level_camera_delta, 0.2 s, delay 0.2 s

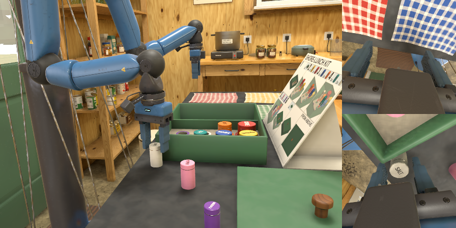R -58 295 744, -1 100 0, 85 1 -52, 49. L 116 200 1426, 0 100 0, -19 0 -98, 94. Base. Camera 357, -1 27 96, 100 5 0

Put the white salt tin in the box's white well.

R500510500500500500494 L500500500
